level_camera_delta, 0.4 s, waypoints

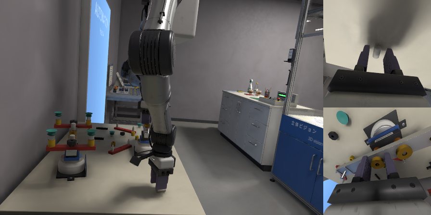R -47 285 1176, 0 100 0, -17 0 -99, 34. L 30 400 774, 0 100 0, -40 0 92, 35. Base. Camera 439, 2 18 98, 100 -10 0

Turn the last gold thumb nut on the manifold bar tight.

R500500500500416500500 L500500500
